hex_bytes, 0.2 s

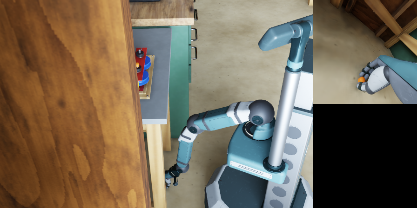R -55 1832 1468, 0 100 0, -90 0 44, 16, tips 15 31 124, 24 61 126, 6 62 126. Base. Camera 1847, -4 63 77, 100 6 0

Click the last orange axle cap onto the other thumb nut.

800800800800800800EE780181E8008027CC80D8007C9801800800800
